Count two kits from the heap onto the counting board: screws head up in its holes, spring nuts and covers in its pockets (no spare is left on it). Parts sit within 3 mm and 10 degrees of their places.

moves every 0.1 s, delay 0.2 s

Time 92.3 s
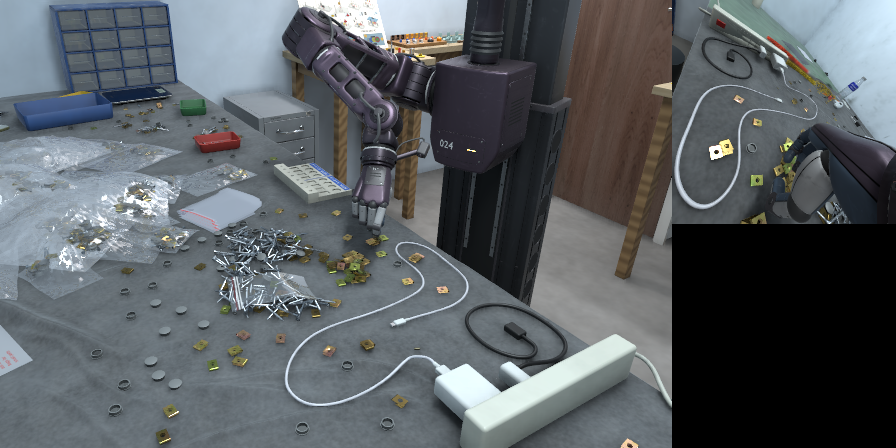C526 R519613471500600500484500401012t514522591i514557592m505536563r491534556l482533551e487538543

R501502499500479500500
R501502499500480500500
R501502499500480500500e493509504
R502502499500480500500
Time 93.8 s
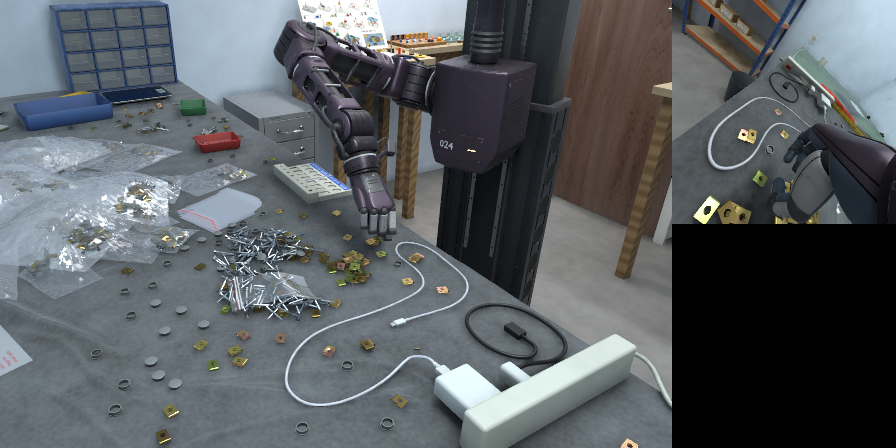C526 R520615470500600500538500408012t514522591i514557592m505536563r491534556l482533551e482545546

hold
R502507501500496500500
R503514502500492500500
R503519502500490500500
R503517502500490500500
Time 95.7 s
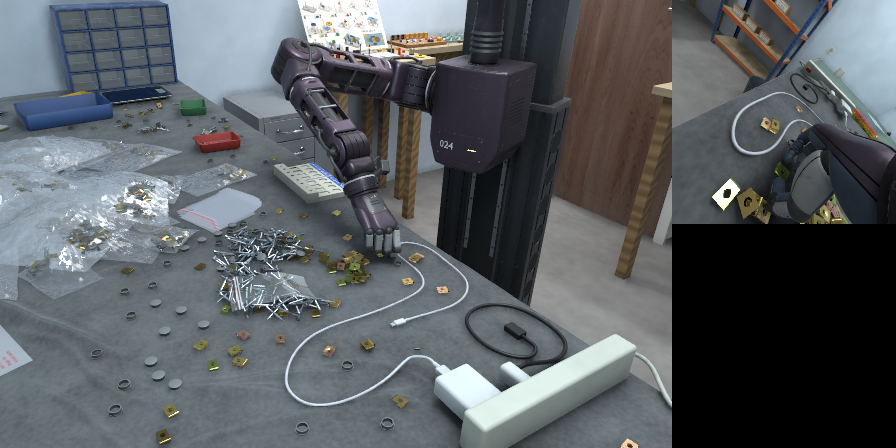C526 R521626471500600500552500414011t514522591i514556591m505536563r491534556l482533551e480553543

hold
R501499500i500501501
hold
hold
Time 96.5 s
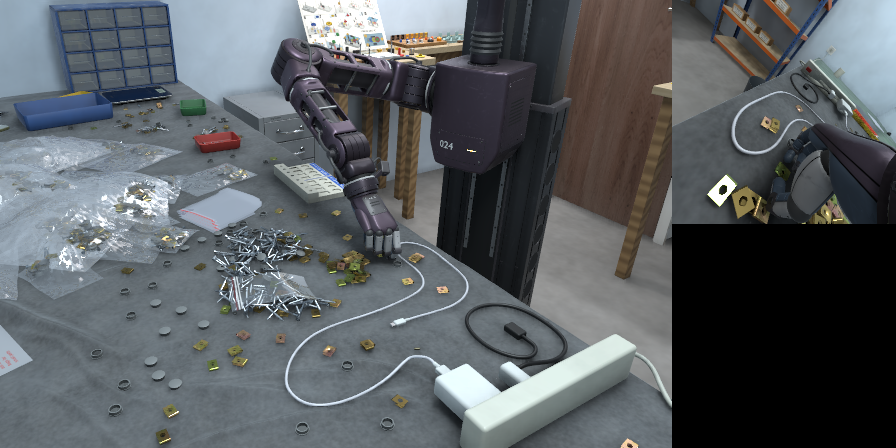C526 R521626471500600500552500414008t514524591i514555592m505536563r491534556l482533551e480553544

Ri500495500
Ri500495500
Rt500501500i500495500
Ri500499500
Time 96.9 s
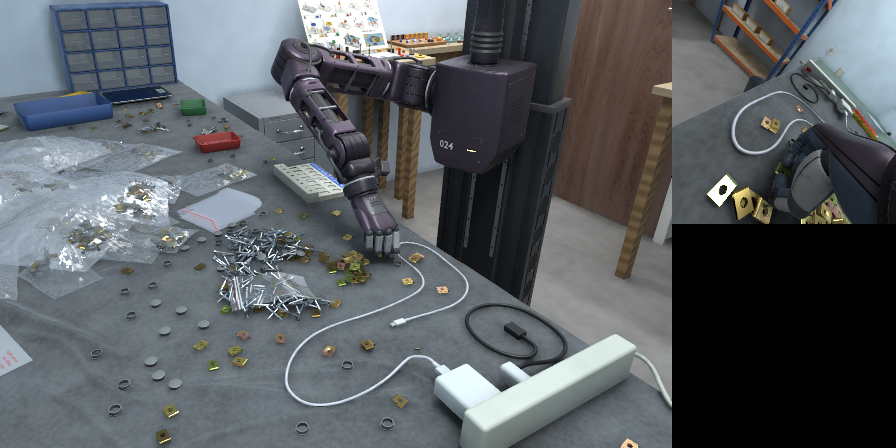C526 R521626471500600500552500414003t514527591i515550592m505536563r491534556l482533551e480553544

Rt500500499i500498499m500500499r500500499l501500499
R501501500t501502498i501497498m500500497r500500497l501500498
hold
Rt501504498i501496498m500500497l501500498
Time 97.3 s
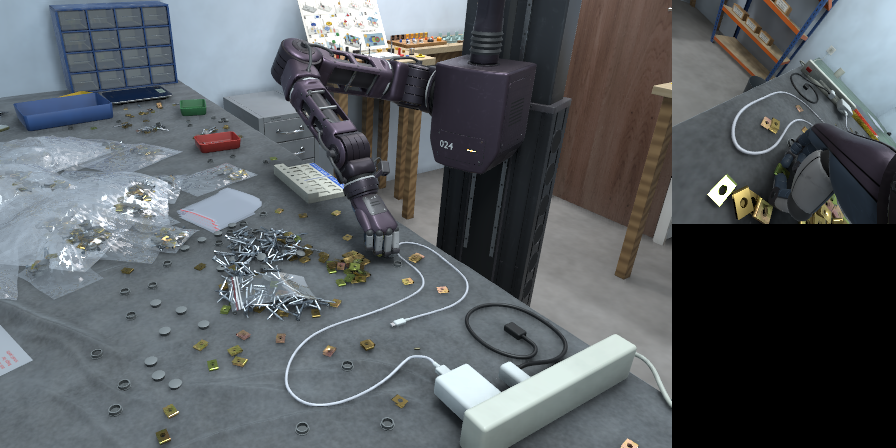C526 R521626471500600500552500414003t514527590i516548591m505536561r492534554l482533549e480553544

Rm500500497r500500498l500500498
Rt500504499r500500498
R501501500m500500497r500500498l500500498
Rr500500498
hold
Rt501504499m500501498r500501498l500501498
hold
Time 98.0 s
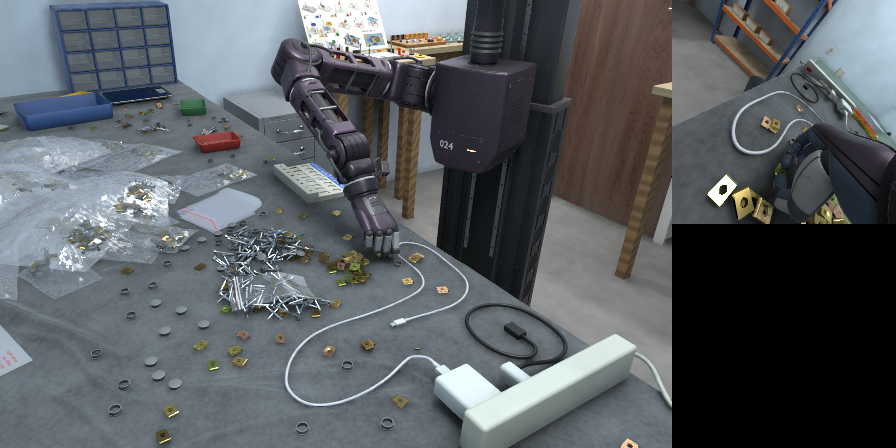C526 R521626471500600500552500414003t514527590i516548591m505537555r492534550l482533545e480553543

hold
R501496501
R500490501t500503499i500497499r500501499l500501500
R498482503499500500500m500500501r500501500
R495476507t500502499l500500501
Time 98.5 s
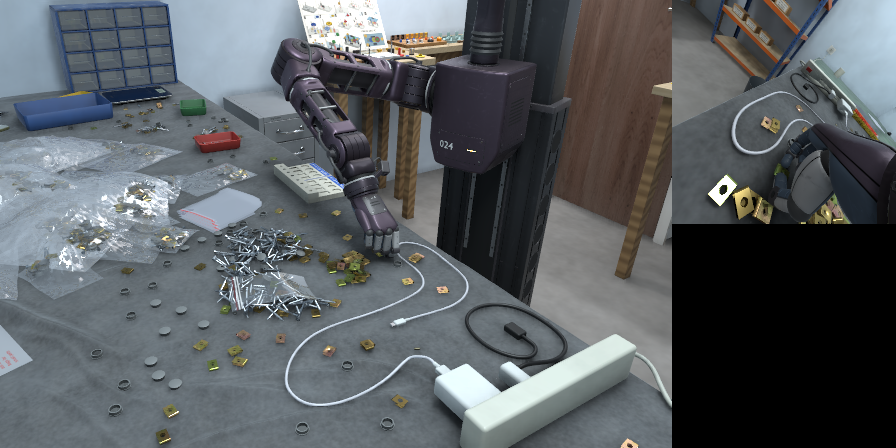C526 R521624471500600500552500414003t515527590i516548591m505537554r492535549l482534544e480553544

R486474519500501500500m500500502r500500501
R478476531r500500501e486491542
R471484543500501500500i500498499l501500501e484496553
R469493550500501500500m500500501r500500501e484503561
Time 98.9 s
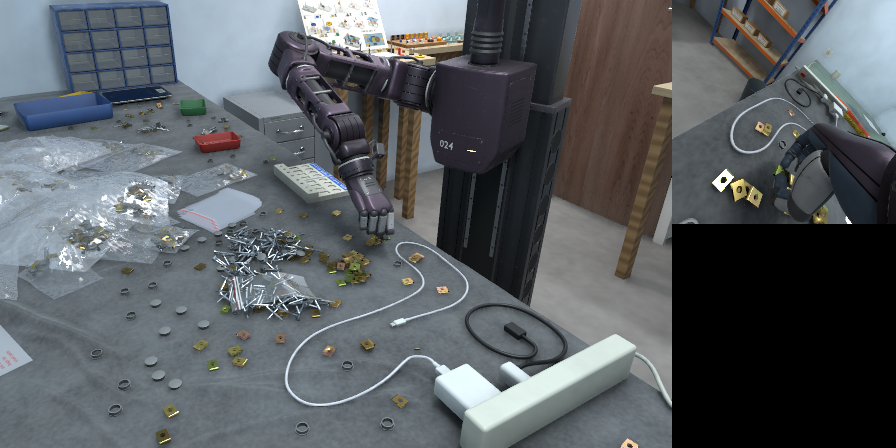C526 R516616477500600500551500414003t514527590i515548592m505537556r492535550l482534545e477550554

R470499553500502500500e487510563
R473500554m500500501e492513564
R476500555501501500500e497515565
R478501557501501500500e502518568
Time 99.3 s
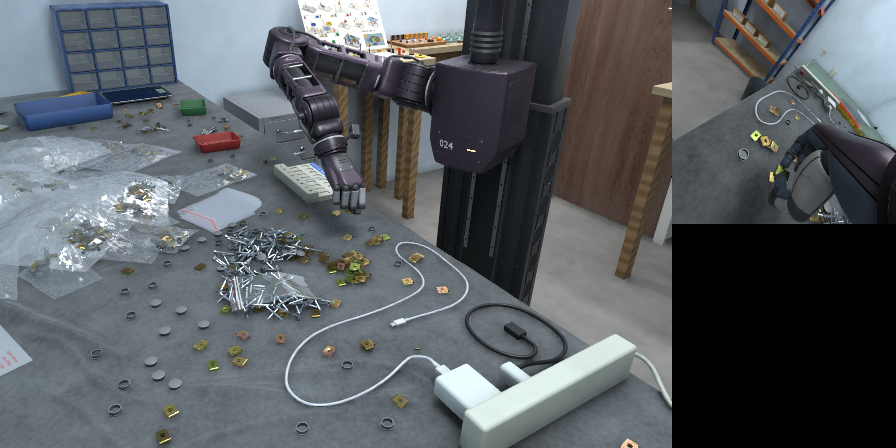C526 R505614497500600499549499413003t514527590i515548592m505537557r492535551l482534546e473552578

R480500558501501500500m500500501r500499501l500499501
R483500557501501500500
R487503554501501500500
R491506547501501500500
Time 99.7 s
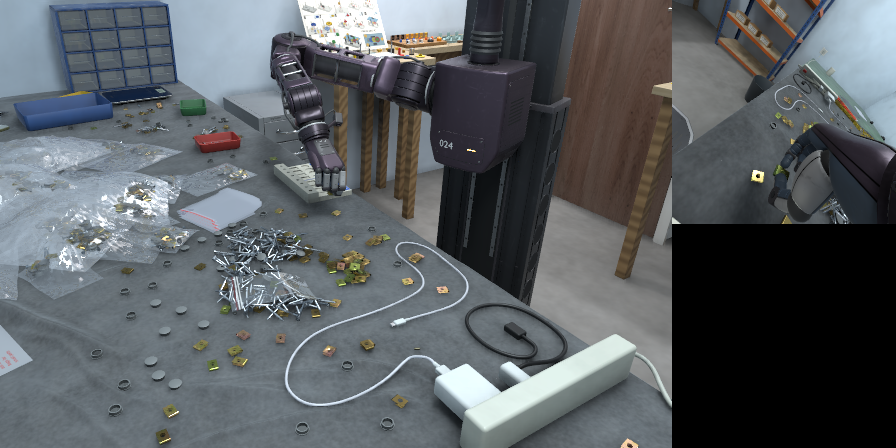C526 R497614519500600499548499412003t514527590i515548592m505537557r492534551l482533547e475560603

R494509535501501500500
R496512524501501500500
R498513513501502500500
R499512506
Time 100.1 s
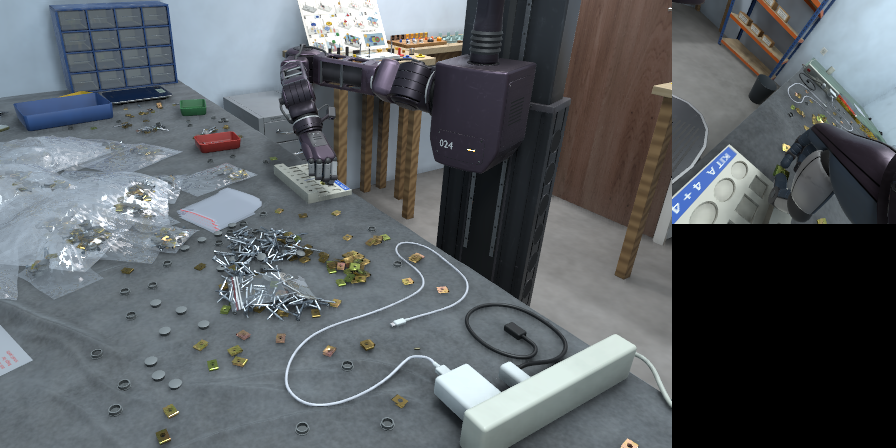C526 R495617534500600499547499411003t514527590i515548592m505537558r492534552l482533547e482569619

R500507502
hold
hold
hold
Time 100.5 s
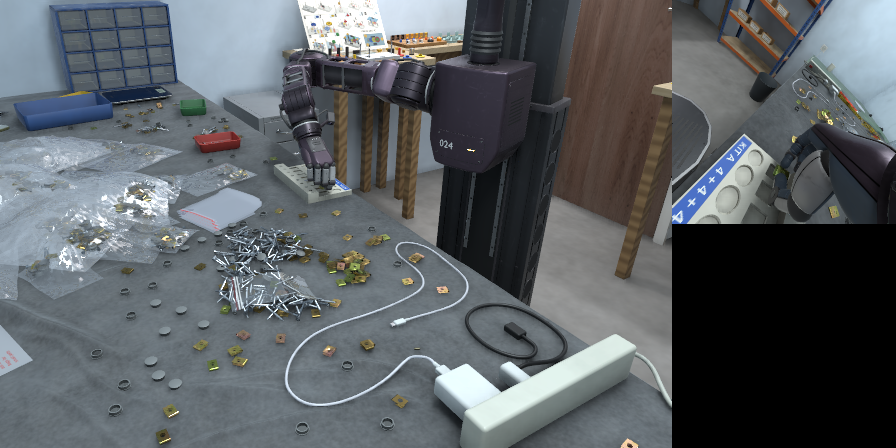C526 R494620535500600499545499411003t514527590i515548592m505537558r492534552l482533547e483571621

hold
hold
R500500498
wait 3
R502502500501501500500
R502505500
R503507501
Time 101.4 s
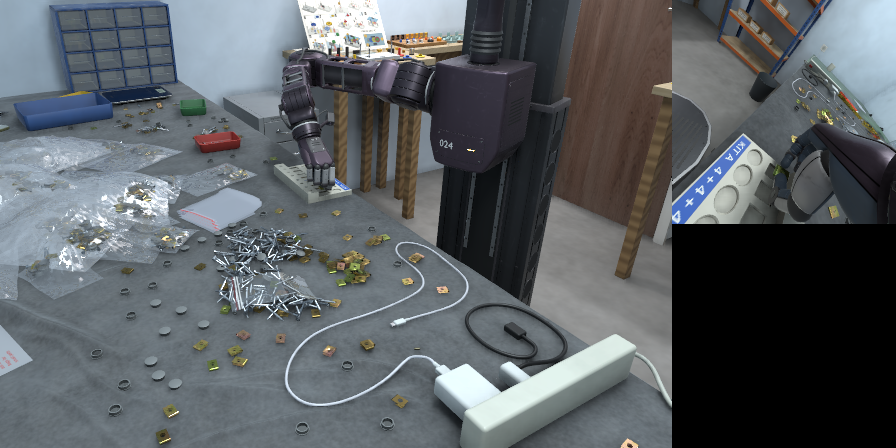C526 R494620535500600500545500411003t514527590i515548592m505537558r492534552l482533547e483571621

R502506501500501500500
R502504500
hold
hold
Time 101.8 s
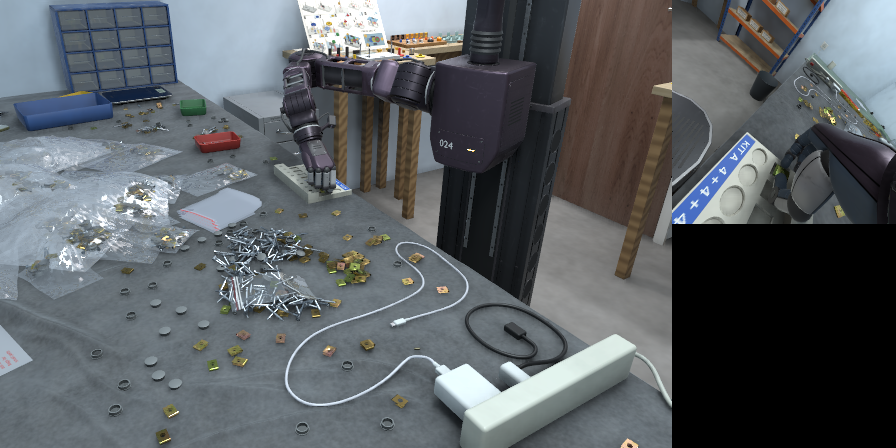C526 R495622535500600500544500410003t514527590i515548592m505537558r492534552l482533547e483571621

hold
Rt500501500
Ri500499500
R500499500t500499500i500501500
Rt500497500i500504500
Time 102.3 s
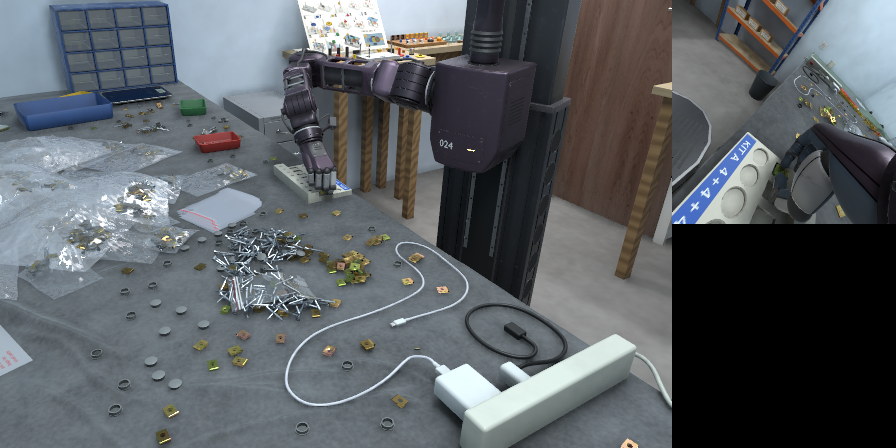C526 R495622535500600500544500410003t514527590i515548592m505537558r492534552l482533547e483571621

Rt500496500
Rt500498500i499505500m500500502r500500502l500500501
Rm500500503
R501499499m500500503l500500501
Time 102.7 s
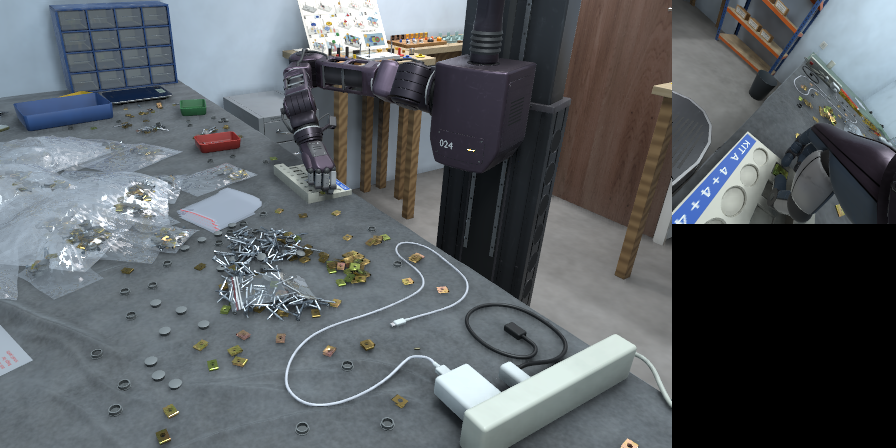C526 R495622536500600500544500410008t514524590i515552592m505537558r492534552l482533547e483571621

R501497499r500500502l500500501
R501494499m500500501l500500501
R500490498m500500501l500500501
R497484493r500500501l500500501
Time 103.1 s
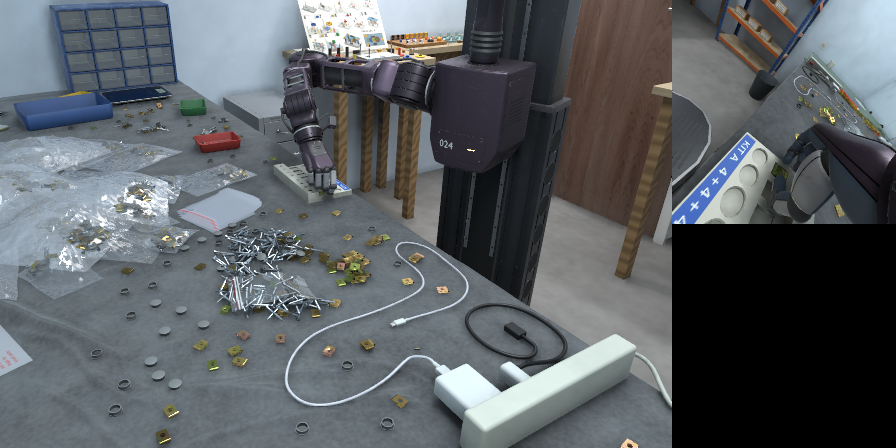C526 R495621535500600500544500410009t514524590i515554592m505537561r492534554l482533548e483571621

R493480485m500500501
R487482472l501500501
R481486461
R478493457500501500500
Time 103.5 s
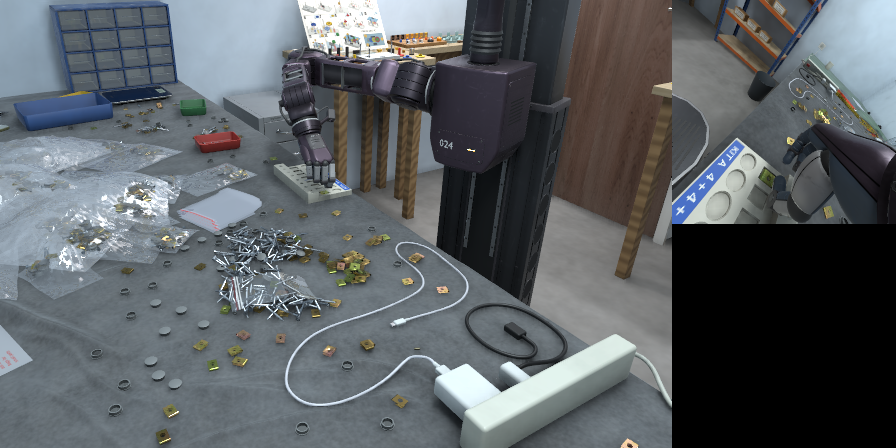C526 R492615530500600500544500410009t514524590i515554592m505537562r492534555l482533549e480567616

R479498459
R483502467
R488503474
R492505482
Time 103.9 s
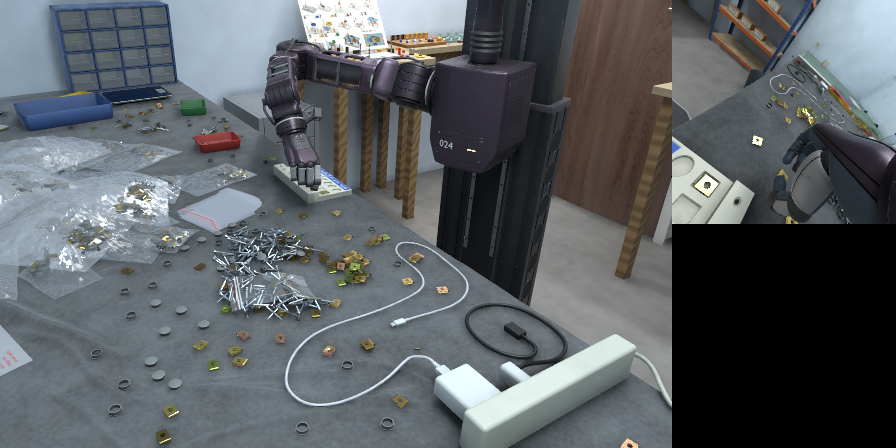C526 R484613515501600500543500410009t514524590i515554592m505537562r492534555l483533550e474561601

R495506488500501501500
R498505494
hold
hold
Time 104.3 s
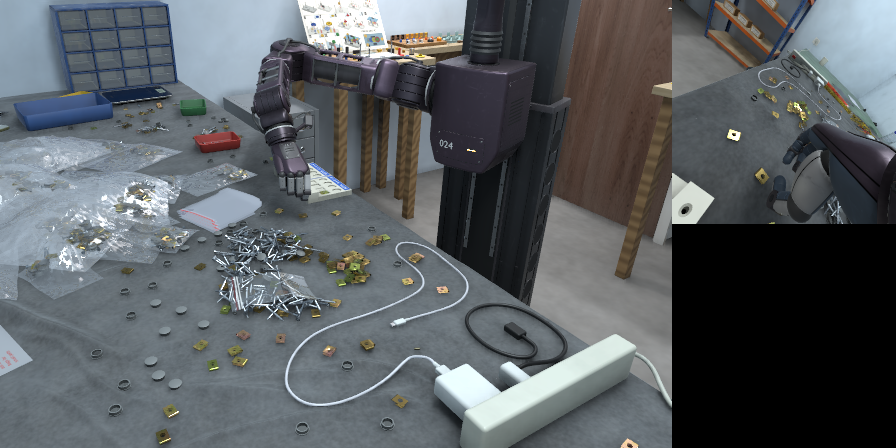C526 R481615510500600501542500409009t514524590i515554592m505537562r492534555l483533550e473561595

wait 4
R501499501
hold
hold
hold
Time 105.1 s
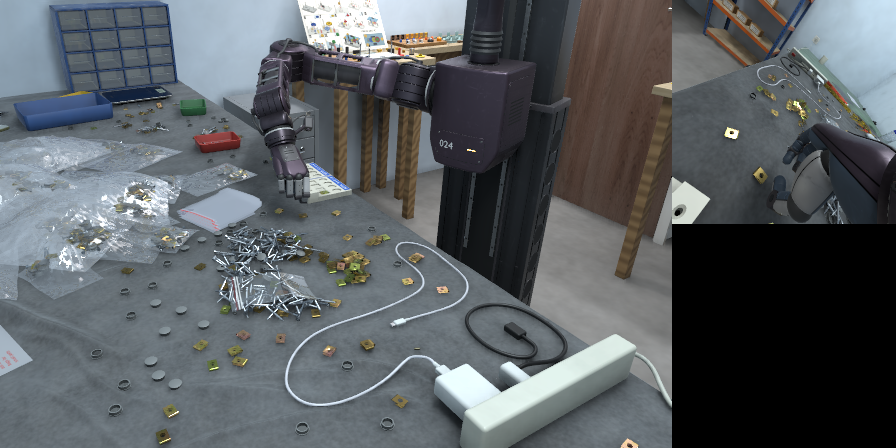C526 R481616510500600500542500409009t514524590i515554592m505537562r492534555l483533550e473561595

R502509500500505500500t500498501i500502500
R503517500500511500500e501500503
R505522501500514500500t500498500
R505520501499514500500
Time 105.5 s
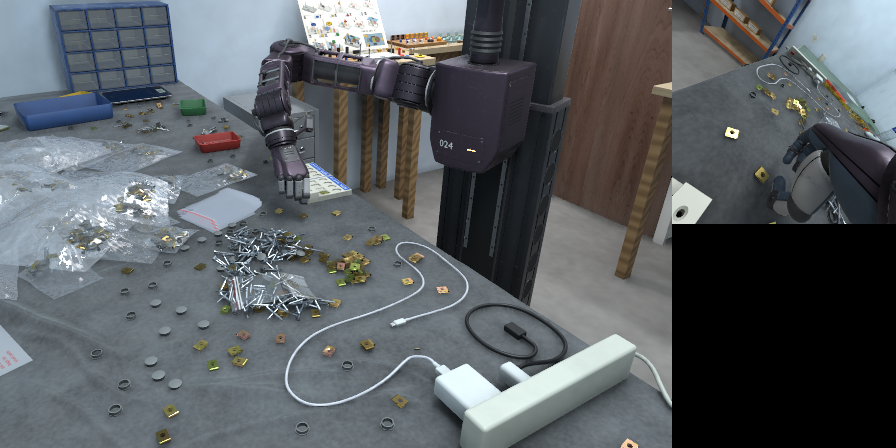C526 R482620511500600500534500406011t514523591i515556592m505537562r492534555l483533550e473561596

R504516500499509500500e499508503
R503512500500505500500e499509502
R502507500
hold
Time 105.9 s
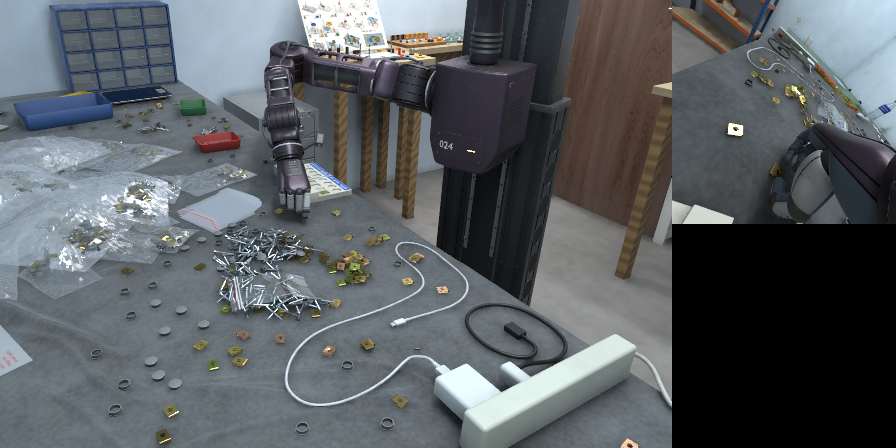C526 R483625511500600500524500403012t514522590i515556592m505537562r492534555l483533550e473563597

hold
hold
Rt500505500i500495500
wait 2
Ri500496500
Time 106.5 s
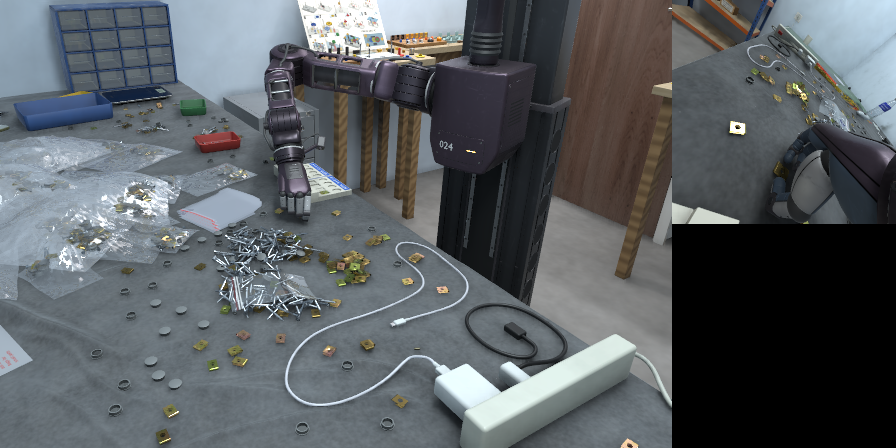C526 R483626511500600500524500403007t514525590i515553591m505537562r492534555l483533550e473564597

Rt500501500i500496500
Rt500497500i500496500
Rt500498500i500500501
R501501500t500502499i500499499m500500499r500500499
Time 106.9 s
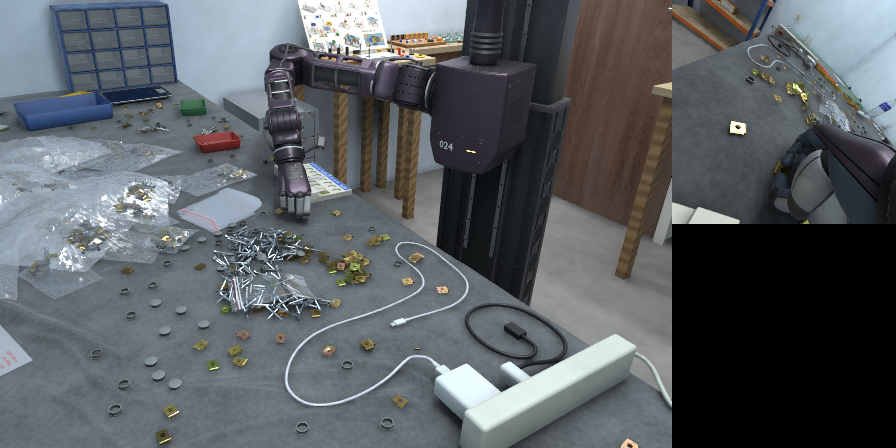C526 R483626511500600500524500403004t514527590i515549591m505537562r492534555l483533550e473564597

Rt501505498i501497498m500500497r500500497l500500498
hold
Rm500500497l500500498
Rt500503499m500500497r500500498l500500498
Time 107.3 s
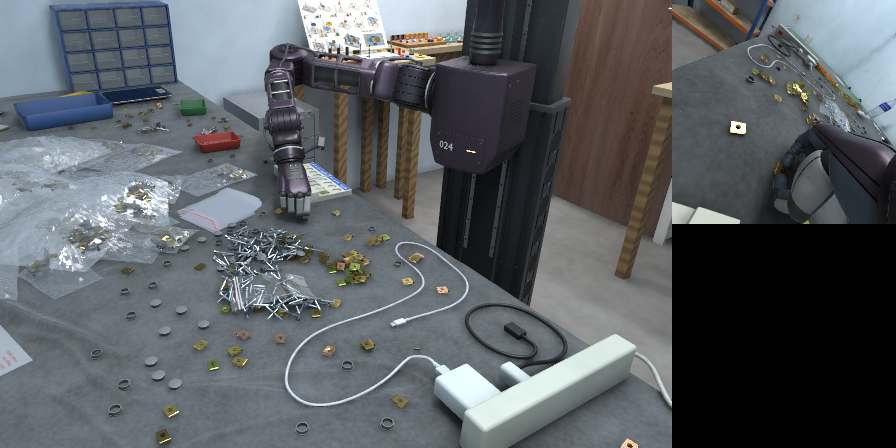C526 R483626511500600500524500403003t515527590i516548591m505537560r492534554l482533549e473564597

Ri500496499r500500498
Rm500500497r500500498l500500498
hold
Rm500500498r500501498l500501498
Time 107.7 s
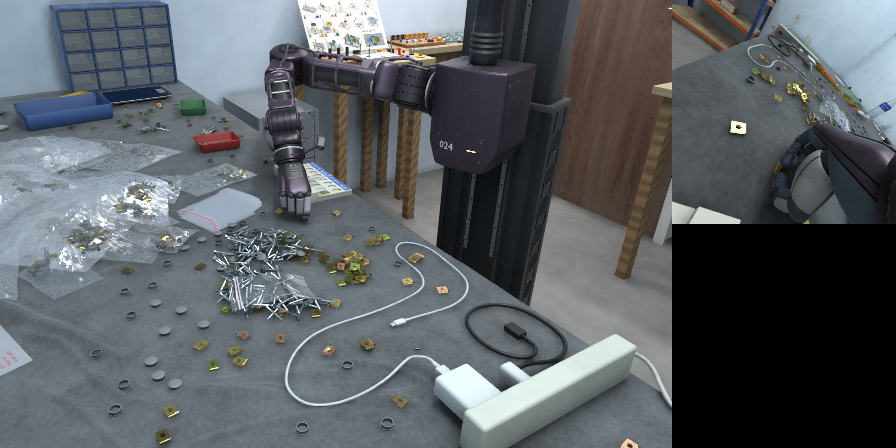C526 R483626511500600500524500403003t515527590i516548591m505537557r492534551l482533546e473564597

hold
hold
R501497500i500497499r499501499
R501492500t500502499i500498499
R501484502500499500500t500502500m500500501
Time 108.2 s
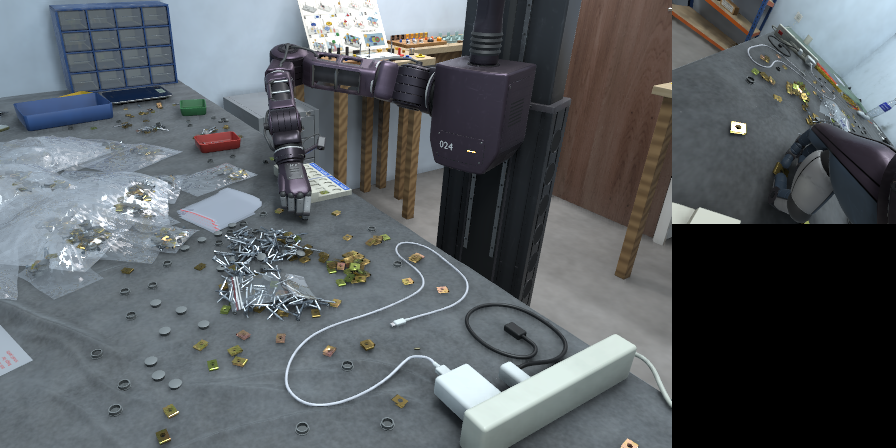C526 R483625511500600500524500403003t515527590i515548591m505537555r492535549l482534544e473564597

R503478506500498500500r500500501l500500501
R506474519500496500500m500500502
R510475532500495500500r500499502
R513482545500494500500
